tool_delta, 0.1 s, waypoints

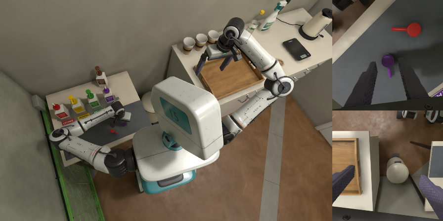R 306 709 534, 0 100 0, -96 0 -29, 128. L -162 1169 390, 0 100 0, -99 0 16, 42. Base. Camera 1231, 11 91 39, 99 -12 0

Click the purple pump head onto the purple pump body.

R500500500 L499500531500500500500 B500500500
